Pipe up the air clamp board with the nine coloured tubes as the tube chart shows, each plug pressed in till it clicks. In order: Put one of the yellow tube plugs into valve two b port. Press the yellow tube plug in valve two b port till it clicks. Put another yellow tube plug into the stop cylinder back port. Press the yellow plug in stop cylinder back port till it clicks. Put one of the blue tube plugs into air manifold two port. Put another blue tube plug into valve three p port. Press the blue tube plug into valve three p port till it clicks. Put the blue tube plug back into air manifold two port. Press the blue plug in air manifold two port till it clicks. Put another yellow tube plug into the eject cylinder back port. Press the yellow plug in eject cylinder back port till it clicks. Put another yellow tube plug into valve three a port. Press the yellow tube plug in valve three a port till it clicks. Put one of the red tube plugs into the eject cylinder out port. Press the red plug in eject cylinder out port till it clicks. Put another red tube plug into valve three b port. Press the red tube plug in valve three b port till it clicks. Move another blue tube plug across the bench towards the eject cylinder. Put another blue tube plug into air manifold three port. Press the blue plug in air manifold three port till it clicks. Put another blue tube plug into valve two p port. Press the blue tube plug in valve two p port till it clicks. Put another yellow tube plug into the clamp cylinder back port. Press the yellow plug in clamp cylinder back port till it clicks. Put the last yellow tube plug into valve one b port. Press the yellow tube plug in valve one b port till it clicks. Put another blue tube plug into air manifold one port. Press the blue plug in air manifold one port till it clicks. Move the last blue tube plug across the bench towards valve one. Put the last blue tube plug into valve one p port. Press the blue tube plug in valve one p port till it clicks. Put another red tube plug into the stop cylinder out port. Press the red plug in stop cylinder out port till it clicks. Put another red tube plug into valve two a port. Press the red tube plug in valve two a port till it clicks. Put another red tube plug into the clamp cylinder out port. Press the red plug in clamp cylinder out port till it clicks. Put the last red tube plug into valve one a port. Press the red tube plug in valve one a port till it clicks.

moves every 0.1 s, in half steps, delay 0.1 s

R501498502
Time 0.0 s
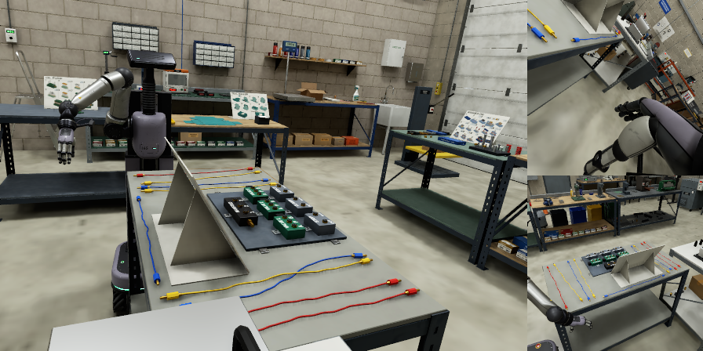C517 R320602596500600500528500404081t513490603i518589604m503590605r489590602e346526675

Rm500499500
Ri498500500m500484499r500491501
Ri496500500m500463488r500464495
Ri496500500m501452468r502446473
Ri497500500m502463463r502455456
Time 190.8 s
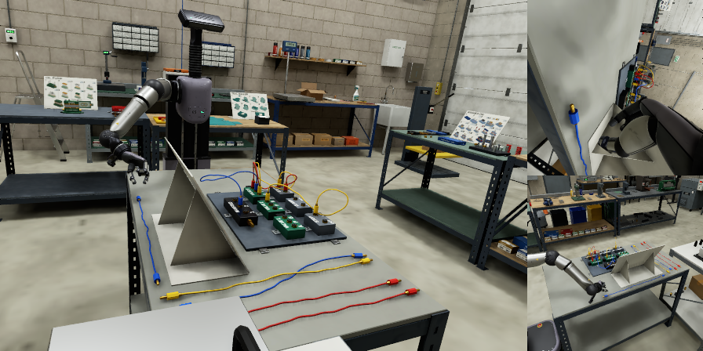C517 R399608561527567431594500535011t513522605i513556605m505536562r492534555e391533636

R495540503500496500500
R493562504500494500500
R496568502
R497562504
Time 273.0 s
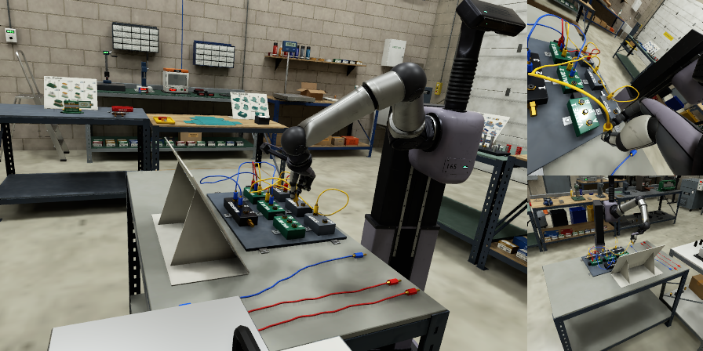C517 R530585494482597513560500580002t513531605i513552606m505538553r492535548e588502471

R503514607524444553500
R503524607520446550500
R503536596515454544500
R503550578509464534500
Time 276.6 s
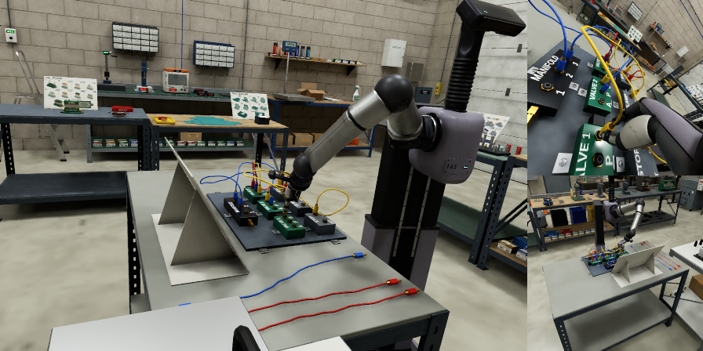C517 R528606521483598504514498599001t514531605i513552606m505538553r492536547e580510472

hold
hold
R504502500t501518493i503481492
R504504500t503525489i505474488
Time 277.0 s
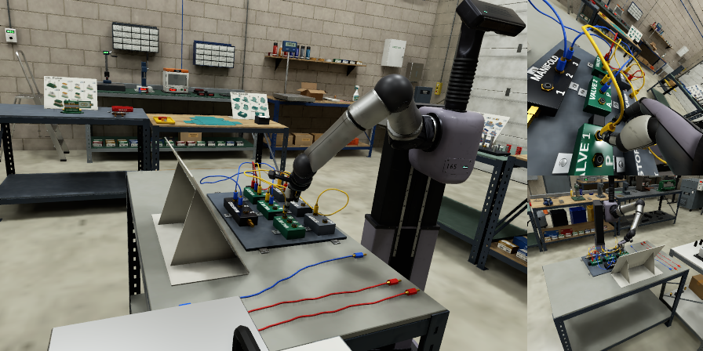C517 R528607522483598504514498599001t512531604i513552606m505538553r492536547e580510472

R504508500t503526488
R504514498i505474488
R504516498
R502516499
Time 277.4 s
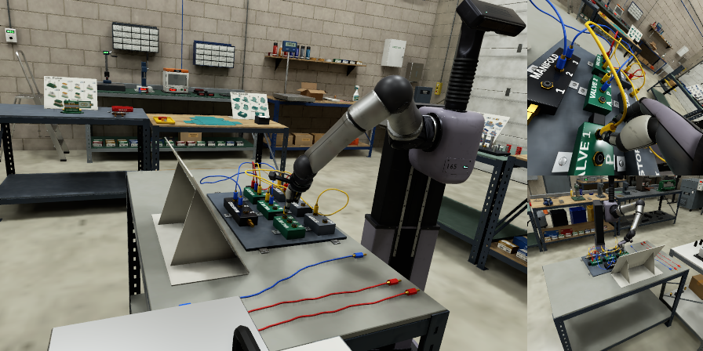C517 R529608521483598504514498599001t513531604i513551606m505538553r492536547e579510472

hold
hold
hold
hold
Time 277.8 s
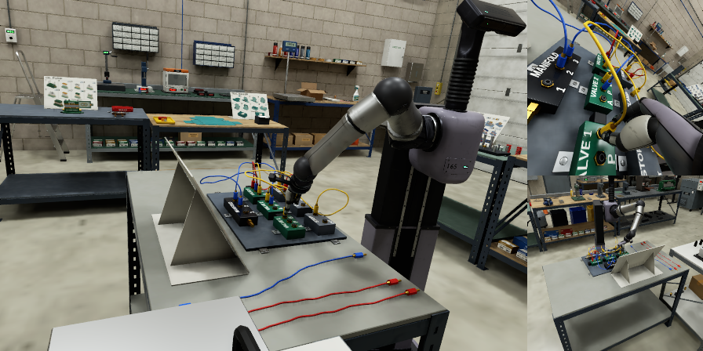C517 R529609521482598505514498599001t513531604i513551606m505538553r492536547e579511471

hold
hold
R503502501t502521491i504478491
R501500502t500508497i501491497
R501498502t500499500i500501500
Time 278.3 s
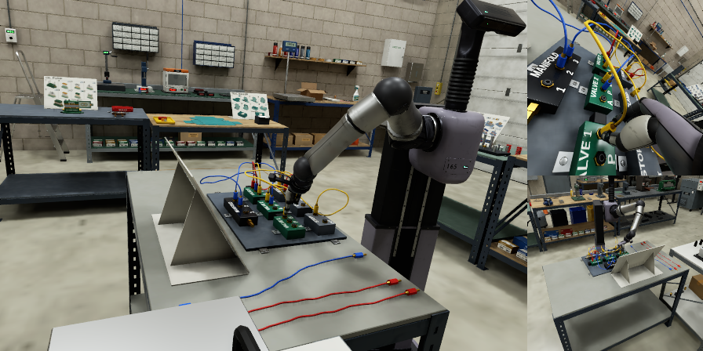C517 R529609522482598504514498599001t513531604i513551606m505538553r492536547e579511471

R501498502t500498500i500502500
R501492502t500497500i500503500
R501484502498500501500t500496500i500504500
R501476502t500492500i500506500m500500502r500499503
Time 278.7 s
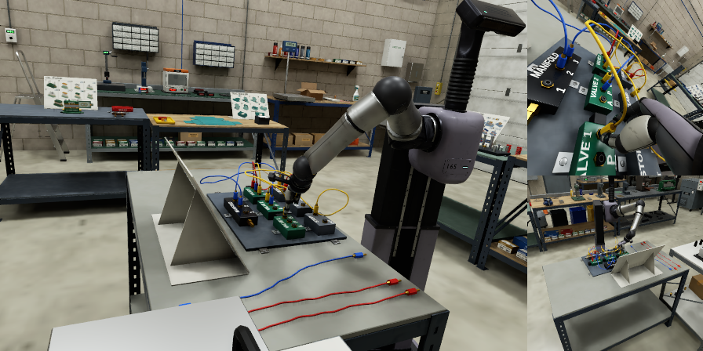C517 R528608522483598504514498599006t513528605i513554606m505538553r492536547e579511472

R501474502497500499500t500494500i500503500m500499506r500499504
R503480501497500499500m500500506r500499504
R501486502m500500505r500499505
Ri500499500m500501503r500499505
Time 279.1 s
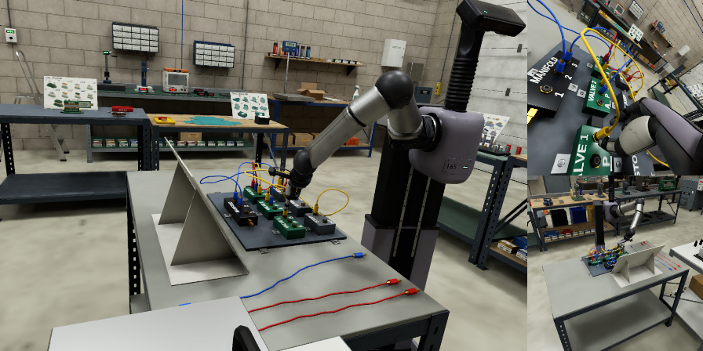C517 R528604522483598503514500599014t513522605i513558606m505537558r492534551e580508473

Rm500500502
Rm500500502
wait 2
R503498501t500505500i500493500m500499502
R503496501
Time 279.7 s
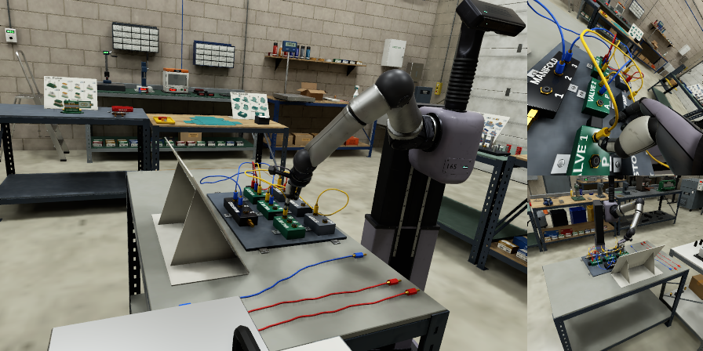C517 R528604522483598503514500599013t513521605i513557606m505537561r492534555e580507473

Rt500505500i500493500
R503498501499500498500t500505500i501495500
Rt500505500
R501500502t500502500i501496499
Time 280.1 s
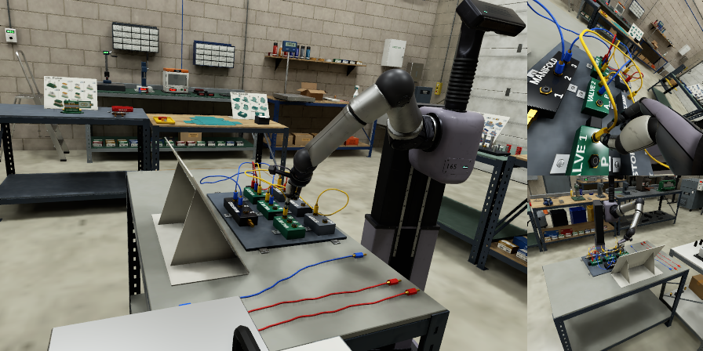C517 R529604522483599502514500599003t513527605i513550606m505536563r492534555e580507473

R501504502t501508497i502490496m500500498r500500499
R503512501t500502500i500499500m499500500r499500500
R503522501i499501500
R502532499t500503499i500498499
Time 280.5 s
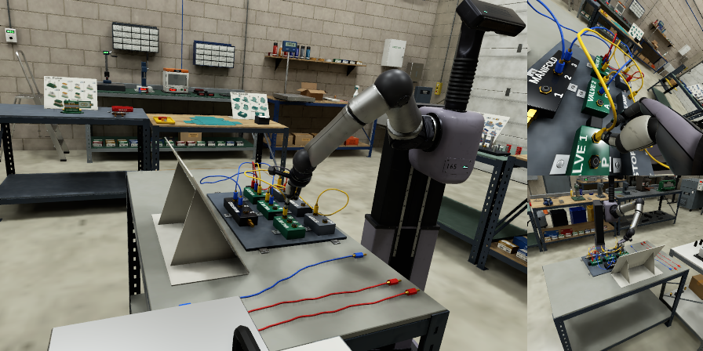C517 R528604522483599502514500599000t513530604i514546605m505536562r491534555e579507474

R501538497t501510497i501492497m501500498r500501498
R500538496t501512496i502490497r501500497
R500532496t501515495i502489496m501500497
R500528496t501519493i502486494m500500497r500500498
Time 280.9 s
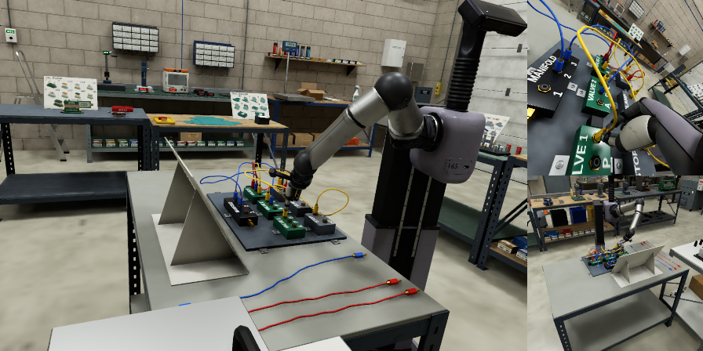C517 R529606523482598503514500599000t514529605i515543604m506536561r492534553e578509473

R497516495t500518494i501488495r500500498
R497502495500500496500t500515495i501489496m500500497r500500498
R497500495t500514495i501490496r500500498
Rt501512496i501491496m500500497r500500498
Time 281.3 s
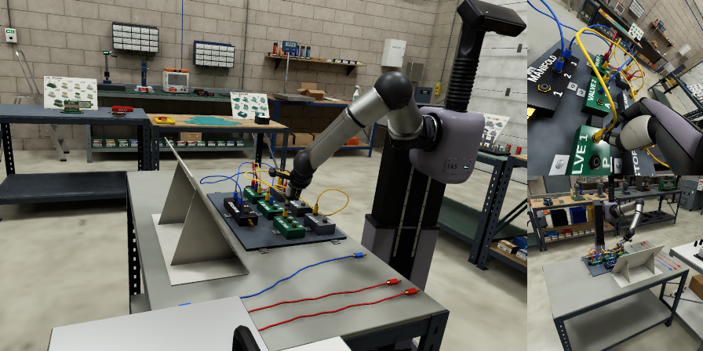C517 R529606522484599503514500599000t513531604i516544605m505536557r492534551e579508473

Rt501509497i499493497r500501498
Rt501506498i499495498m500500498
Rt501505499i500496499m500501499r500501499
R502502499t501504499i500497499m500501500r500501500
Rt501503499m500500502r500500502
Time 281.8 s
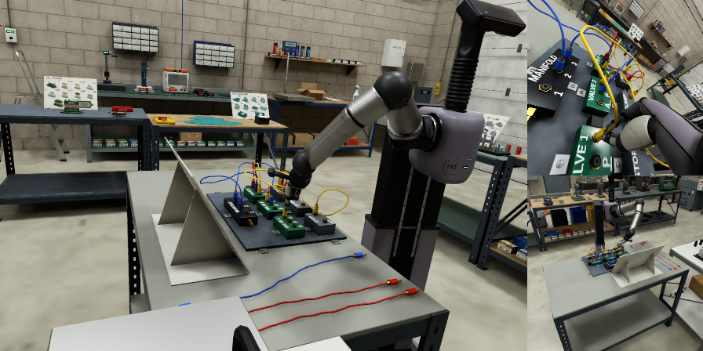C517 R528605522484599503514499599000t512530604i514546605m506537555r492535548e579508473

Ri500498499m500500503
Rt501503499m500500502r500499502
R500500500t501500500i500501500m500500502r500499503
Rt501495500i499507500m500500502r500499504
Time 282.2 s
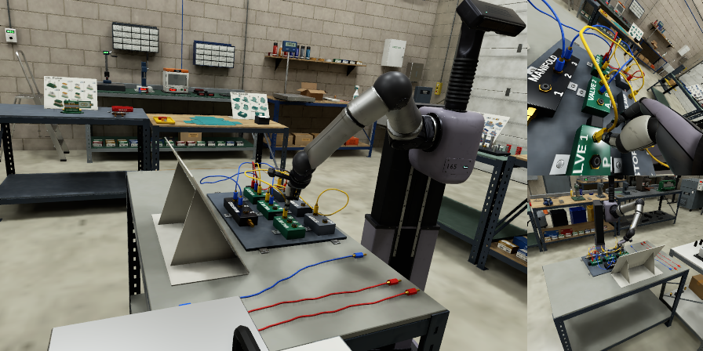C517 R528605522484599503514500599000t512530604i514546605m506537557r492535550e579508473

R499498503499500498500t501493500i499509500r500499505
R503494501t501493500i499509500m500500502r500500503
R518478500m500500502
R534456496499498498500
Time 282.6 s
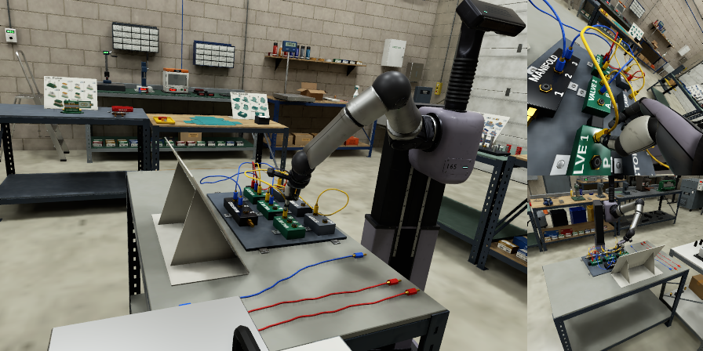C517 R528605522485599502514500599008t512524604i513554605m506537559r492533555e579508474

R544424493498496492500m500500502e554434512
R551402484499490480500e564416527
R565404461497484465500
R583424435498476449500m500500501
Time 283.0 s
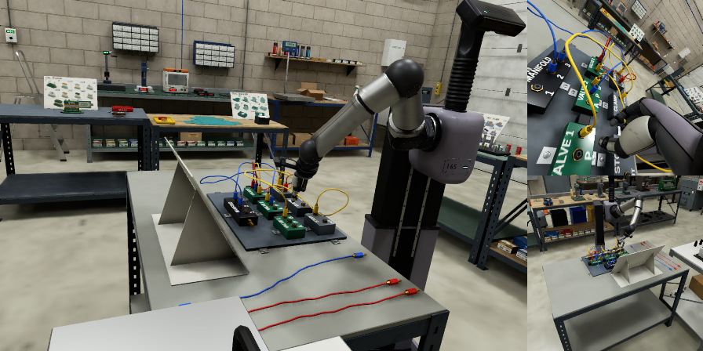C517 R534595521489599501511500599012t513522604i513556605m506537561r492534555e586498475

R599454413500472436500
R606482401503468428500
R607508395505466425500e497498504
R607532395507466424500e476522488
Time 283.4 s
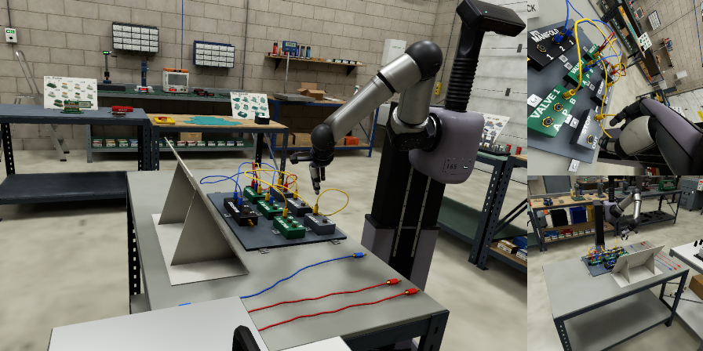C517 R551585508522598502496499600012t513522604i513557605m506537562r492534555e596489480

R601560401511468426500e456552469
R594582409512470433500e448580453
R577594427512476446500e449592450
R558590447509484461500
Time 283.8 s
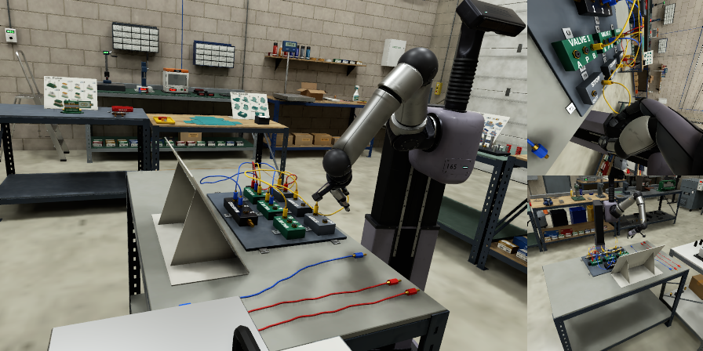C517 R568592492558580515476499597012t513522604i513557605m506537562r492534555e592495475

R539572468506492477500
R525552480
R517532489
R511518494499500498500
